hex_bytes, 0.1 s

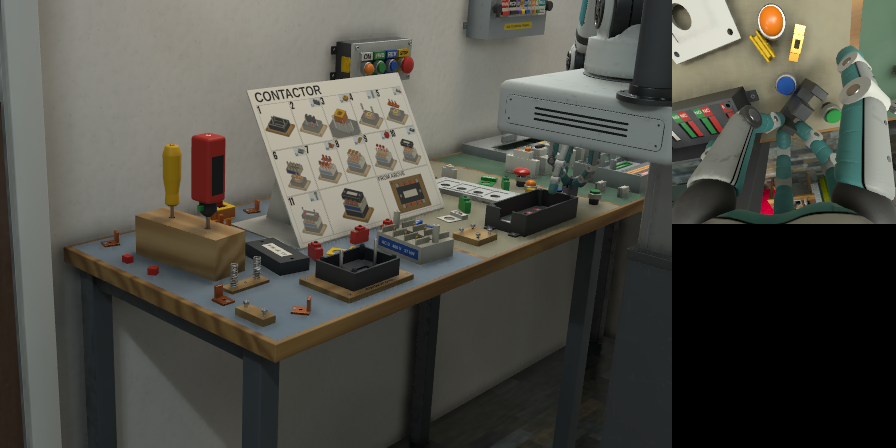R 524 487 1898, 0 100 0, 94 0 -34, 11, tips 0 -12 145, 90 -29 145, 14 14 148, -6 7 143, -93 -30 144. Base. Camera 548, 1 30 95, 100 -4 0

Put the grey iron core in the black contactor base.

7FD8027D6800800800F09800800800800800800800800800800800800800800800800800800
